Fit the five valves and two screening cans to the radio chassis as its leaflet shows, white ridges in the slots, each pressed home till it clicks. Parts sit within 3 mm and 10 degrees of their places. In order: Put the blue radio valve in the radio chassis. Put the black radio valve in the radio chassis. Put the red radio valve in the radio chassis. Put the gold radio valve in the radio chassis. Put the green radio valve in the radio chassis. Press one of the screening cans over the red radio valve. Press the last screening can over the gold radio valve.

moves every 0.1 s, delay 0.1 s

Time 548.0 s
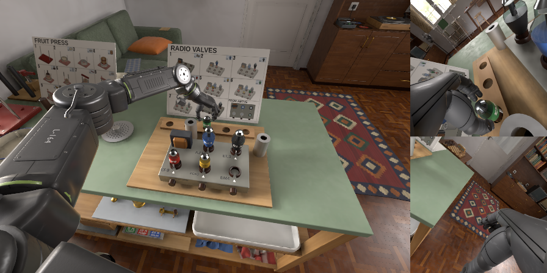C546 R630588264500600500532500595081t513490603i518589604m503590605r489590602l476588586e596497191 L502615387500600500401500489041t513488605i518435605m504434605r490434602l477433592e436559327 E519546

Lt500496500m500505500r500505500l500504500
Lt500495500i500504500m500505500r500505500l500504500
Lt500495500i500504500m500505500r500505500l500504500
Lt500495500i500504500m500505500r500505500l500505500
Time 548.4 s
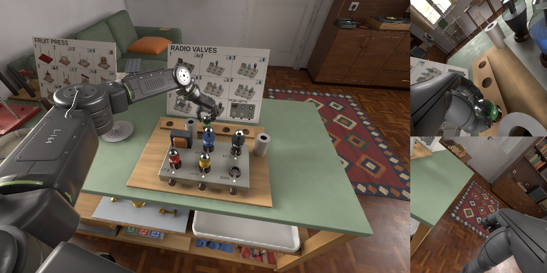C546 R630588264500600500532500595081t513490603i518589604m503590605r489590602l476588586e596497191 L502616387500600500401500489030t513483605i517440605m504440605r490440602l477438592e436559327 E519546

Lt500494500i500504500m500505500r500505500l500505500
Lt500499500i500499500m500505500r500505500l500505500
Lt501490497i500504499m500502499l500504500
Lt502480494i500509498m500504498
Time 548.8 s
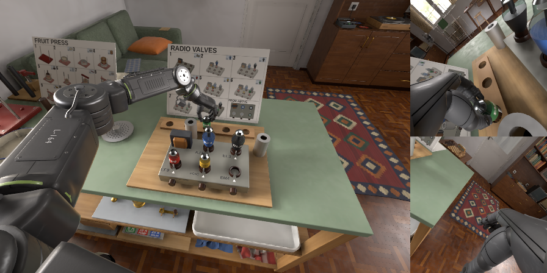C546 R630588264500600500532500595081t513490603i518589604m503590605r489590602l476588586e596497191 L502616387500600500401500489026t513482605i518442605m504444606r490446602l477443592e436559327 E519546

Lt502476492i500511497m500505497
L499498499t501479493m500507497
L499492499i499513497m500509497r500501500l500502500
L500483499t501480493i499514496
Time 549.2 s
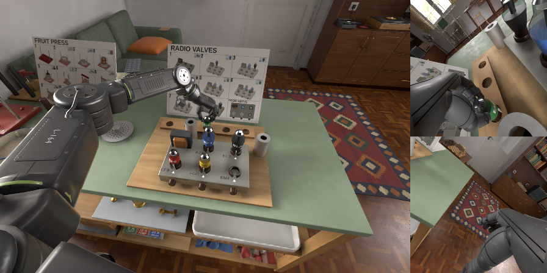C546 R630588264500600500532500595081t513490603i518589604m503590605r489590602l476588586e596497191 L501616387500600500401500489023t513477604i518441605m503442605r490447602l477445592e436559327 E519546

L500469497t501479493
L501457495
L503449487t501478493i499514496
L506445479t502477492i499515496e487469496
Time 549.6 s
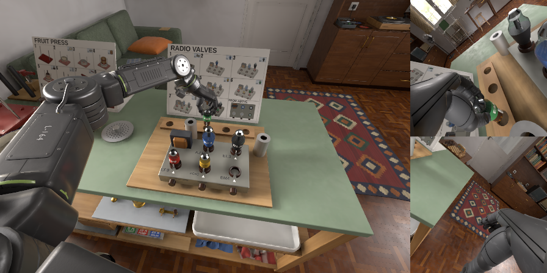C546 R630588264500600500532500595081t513490603i518589604m503590605r489590602l476588586e596497191 L502605386500600500401500489023t513478604i518442605m503443606r490448602l477447592e434555327 E519546

L510449468
L513455459
L517465450
L519473445
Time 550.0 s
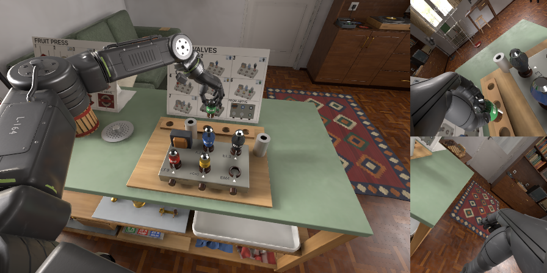C546 R630588264500600500532500595081t513490603i518589604m503590605r489590602l476588586e596497191 L506588375500600501401500489022t513477604i518442606m503443606r490448602l477447592e428545325 E519546

L520482442
L520489440m501510496e491485494
L521495439e495485495
L521500438e500486497
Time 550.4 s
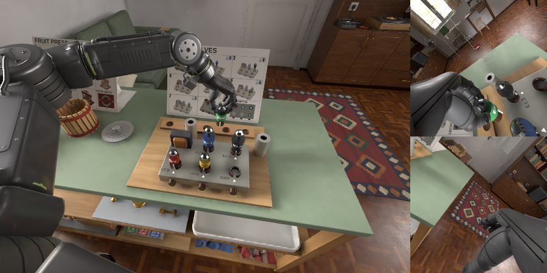C546 R630588264500600500532500595081t513490603i518589604m503590605r489590602l476588586e596497191 L513582355500600501401500489022t513478604i518442606m503443606r490448602l477447592e423539322 E519546

L521508439e504489499
L519516442
L516527452
L511534463
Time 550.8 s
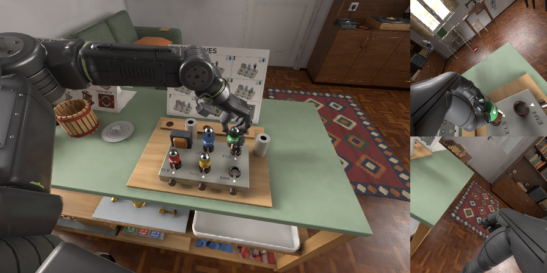C546 R630588264500600500532500595081t513490603i518589604m503590605r489590602l476588586e597497192 L520586335500600501401500489022t513478604i518442606m503443605r490448602l477447592e423535322 E519546

L506533477
L503527488
L500516495
hold
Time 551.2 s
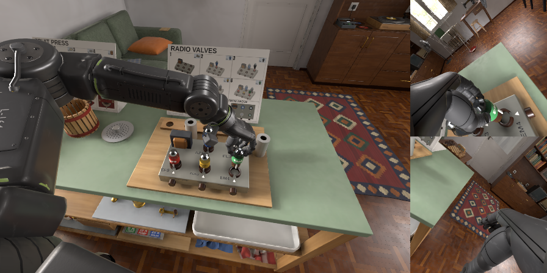C546 R630588264500600500532500595081t513490603i518589604m503590605r489590602l476588586e597497191 L523596328500600500401500489022t513478604i518442606m503443605r490448602l477447592e426537323 E519546

hold
hold
L500505499500503500500t501475491i499516495
L500511499500505500500t501474490i499517494m501511496e504503502
L500514499
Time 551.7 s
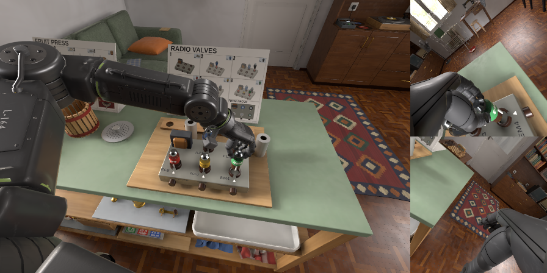C546 R630588264500600500532500595081t513490603i518589604m503590605r489590602l476588586e597497191 L523598327500600500401500490022t513478604i517442605m503443605r490448602l477447592e427539324 E519546

L499514499t502473490
L499514499
L499513499
L499513499
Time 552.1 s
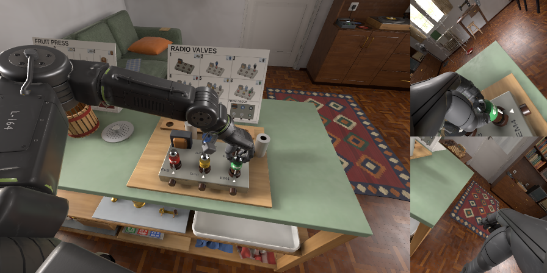C546 R630588264500600500532500595081t513490603i518589604m503590605r489590602l476588586e597497191 L523603327500600500400500493022t512478604i517443605m504443605r490448602l477447592e428541324 E519546

L498514500
L498516500
L498517501
Lt504471488i500515495m500509497
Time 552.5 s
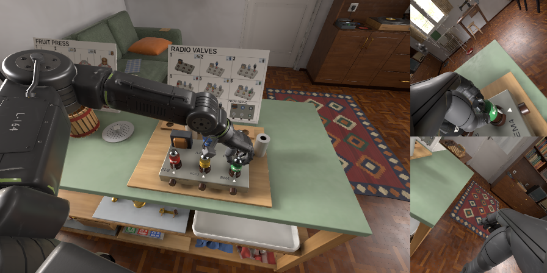C546 R630588265500600500532500595081t513490603i518589604m503590605r489590602l476588586e597497192 L523606328500600500400500493022t512478604i517443605m504443605r490448602l477447592e428543326 E519546

L498512500
hold
hold
L499506500
L499501499
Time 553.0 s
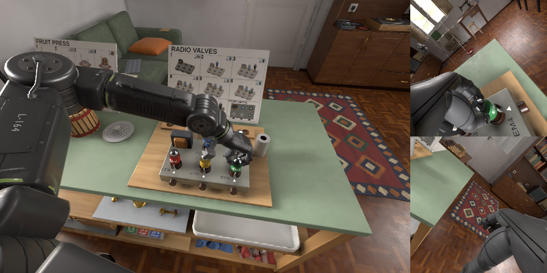C546 R630588265500600500532500595081t513490603i518589604m503590605r489590602l476588586e597497193 L523607328501600501400501493023t512478604i518442605m503443605r490448602l477447592e428543326 E519546

L499498499
L499496499
L499496499
L499496499
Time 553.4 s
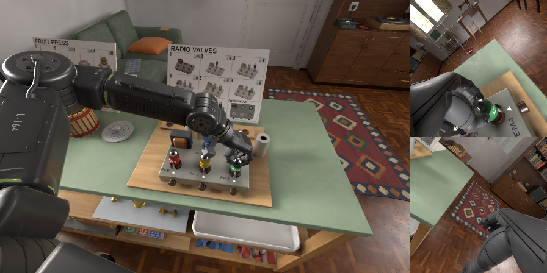C546 R630588265500600500532500595081t513490603i518589604m503590605r489590602l476588586e597497192 L523606328500600500400500493022t512477604i518442605m503442605r490448602l477447592e428543325 E519546

hold
hold
L499501499
L499504499t502479493i499512497m500508497
L499504499t501493498i500504499m500503499
